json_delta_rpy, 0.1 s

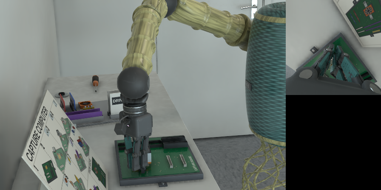R 659 393 58, -1 0 -100, 54 -84 -1, 7. Camera 766 1523 626, -11 -94 -31, -99 12 -3

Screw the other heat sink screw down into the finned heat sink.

{"arm": {"position": {"x": 0.6, "y": -2.4, "z": 0.1}, "rotation": {"roll": 0.1, "pitch": 0.0, "yaw": -10.7}, "grip": 0.00}}
